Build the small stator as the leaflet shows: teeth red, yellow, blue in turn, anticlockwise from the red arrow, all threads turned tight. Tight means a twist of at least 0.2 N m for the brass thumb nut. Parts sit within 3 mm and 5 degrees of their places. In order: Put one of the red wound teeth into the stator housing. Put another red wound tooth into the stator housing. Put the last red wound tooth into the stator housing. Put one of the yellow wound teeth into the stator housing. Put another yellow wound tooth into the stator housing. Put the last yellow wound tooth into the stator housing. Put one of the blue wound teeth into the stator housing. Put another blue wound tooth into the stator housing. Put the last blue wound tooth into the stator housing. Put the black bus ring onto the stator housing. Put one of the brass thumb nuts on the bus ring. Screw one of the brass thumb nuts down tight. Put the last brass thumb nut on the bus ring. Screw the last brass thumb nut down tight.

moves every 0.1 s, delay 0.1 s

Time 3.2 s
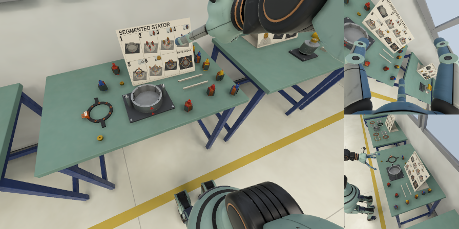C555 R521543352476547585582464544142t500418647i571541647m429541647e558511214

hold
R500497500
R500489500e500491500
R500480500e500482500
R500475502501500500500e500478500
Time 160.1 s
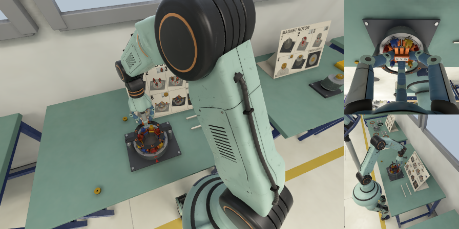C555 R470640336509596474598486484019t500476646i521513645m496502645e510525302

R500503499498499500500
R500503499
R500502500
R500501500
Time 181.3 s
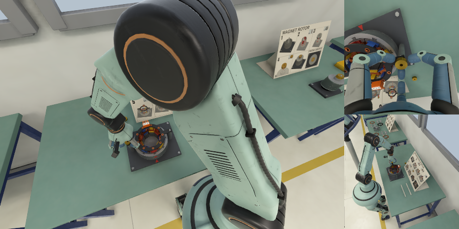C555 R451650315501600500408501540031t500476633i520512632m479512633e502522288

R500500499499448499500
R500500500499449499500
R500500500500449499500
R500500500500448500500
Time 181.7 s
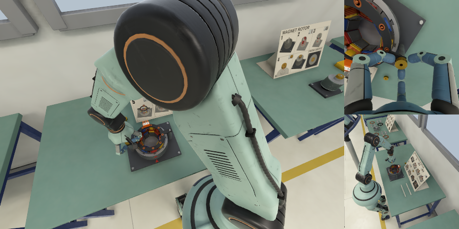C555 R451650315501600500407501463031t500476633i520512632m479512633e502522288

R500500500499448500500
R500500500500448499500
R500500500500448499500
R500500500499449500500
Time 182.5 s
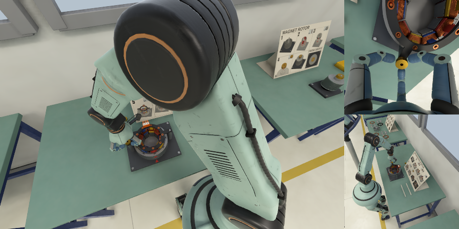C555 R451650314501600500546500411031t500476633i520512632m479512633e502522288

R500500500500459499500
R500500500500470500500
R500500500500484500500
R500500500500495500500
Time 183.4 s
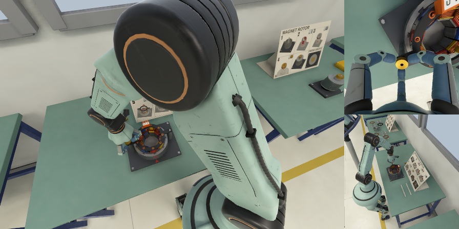C555 R451650315501600501581499441028t500478633i519511633m481511633e502522287

R500500500500513500500t500504500i498499500m505497500
R500500500500523500500t500500499i498499499m502498499
R500500500500536500500t500504497i492496495m507495495
R500500500500547501500t500507494i487494491m511493491
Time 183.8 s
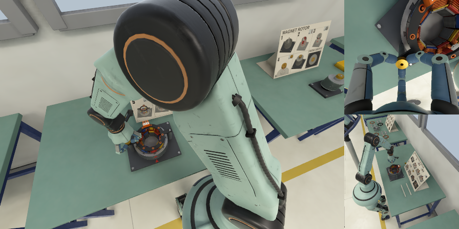C555 R451650315501600500563499422023t500480633i518510633m484510633e502522288

R500500500501550501500t500509494i487493491m512492491
R500499500501551500500
R500499500500552500500
R500499500500552501500
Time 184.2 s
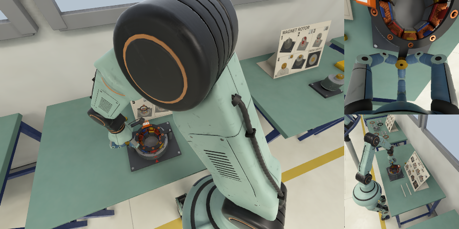C555 R451651314501600500491501400020t500481632i516509632m485509632e502522288

R500499500501551501500
R500499500501552500500
R500499500500552500500
R500499499500552501500
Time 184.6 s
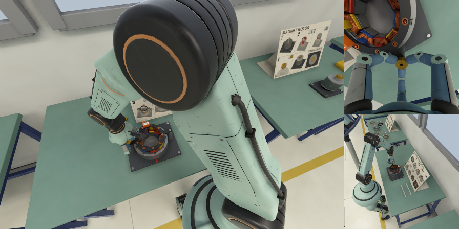C555 R451651315501600501423502436020t500481632i516509632m485509632e502522288

R501499499501552501500
R500499499500552500500
R500499499500552500500
R500499499501551500500
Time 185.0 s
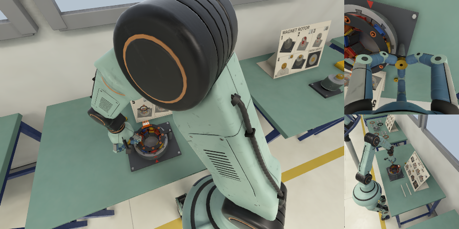C555 R451651315501600500400501510020t500481632i516509631m485508632e502522288

R500499499501551501500
R500499499501552501500
R500498499500552501500
R500499499500552500500
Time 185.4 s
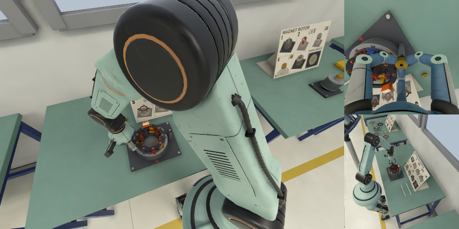C555 R451651315501600500436500577020t500481632i516509631m485509632e502522287

R500499499501552500500
R500498499501552501500
R499498499501552501500i489494493m512492490
R499499499501551500500
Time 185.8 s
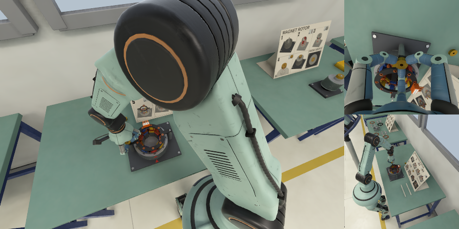C555 R451651315501600500520499598020t500482632i516509632m485509632e502522288

R499499499501551500500
R499498499501552501500
R499498500501551501500
R499498500500552501500
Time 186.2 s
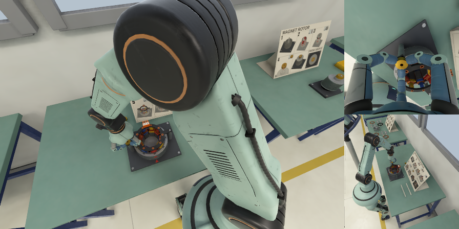C555 R451651314501600500577499564020t500482632i516509632m485509632e502522287

R499498500500552501500
R499498500501550500500
R499498500501541500500
R499499500501530500500
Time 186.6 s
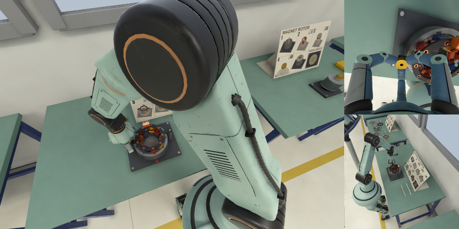C555 R451651314502600500600499494020t500482632i516509632m485509632e502522288

R499498500500517500500
hold
hold
R500499500500498500500t500506496i491495494m509494493
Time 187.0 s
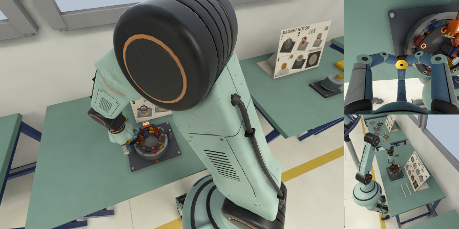C555 R451651314502600500596498473020t500482632i516509632m485509632e502522288

R499499500500495500500t500502499i497498498m503498498
R499499500500487500500t500499500i501500500m499500500
R500499500500477500500t500497500i503501500m498502500
R500499500500463500500t500495500i504501500m497502500
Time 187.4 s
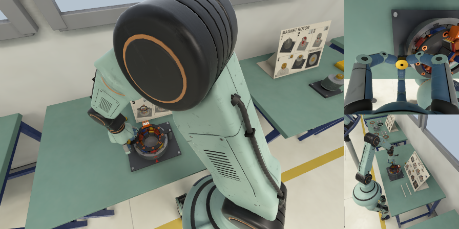C555 R451651314501600500599499487023t500480632i517510633m483509633e502522288

R500500500499453500500
R500500500499449499500t500498500
R500500500500449499500i501501500m498501500
R500500500500448500500
